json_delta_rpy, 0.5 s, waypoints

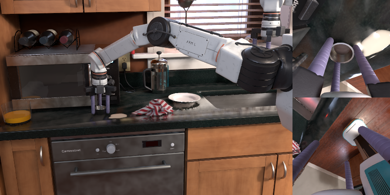R 435 16 1182, 0 0 -100, 0 -100 0, 116. L 656 710 933, 6 3 -100, -45 -89 -6, 61. Camera -760 669 1401, 95 -12 -28, -13 -99 -2

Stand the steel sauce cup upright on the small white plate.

{"right": {"position": {"x": 0.3, "y": 0.4, "z": -0.1}, "rotation": {"roll": 0.1, "pitch": -0.1, "yaw": 0.0}}, "left": {"position": {"x": -5.6, "y": -11.6, "z": 44.0}, "rotation": {"roll": 0.4, "pitch": 0.0, "yaw": 0.5}, "grip": 0.45}}
